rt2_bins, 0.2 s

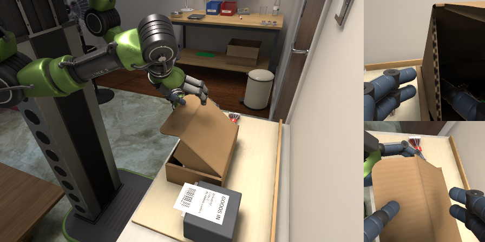R 402 23 995, 44 48 -76, 90 -15 42, 59, tips 0 -39 146, 12 38 147, -12 38 146. L 451 114 885, 98 -12 -16, -15 -98 -15, 20, tips 0 20 145, 12 -18 146, -12 -17 146. Base. Camera 584 -501 1333, -30 74 -60, 93 37 -2

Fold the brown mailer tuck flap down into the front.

0 128 128 128 128 128 128 133 128 128 127 128 128 128 128 128 128 119 128 129 128 128 128 212 128 128 128 128 128 128 128 128 128 128 128 128
